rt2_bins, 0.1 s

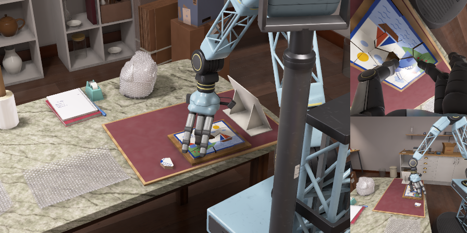R 555 -49 806, -9 13 -99, -58 80 16, 47, tips 0 -37 176, 30 105 171, 0 34 178, -30 106 170. Base. Camera -690 913 1878, 70 -48 -53, -57 -82 -2

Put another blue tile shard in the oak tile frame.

0 128 128 128 128 128 128 174 128 127 128 128 128 128 128 129 128 128 128 128 128 128 128
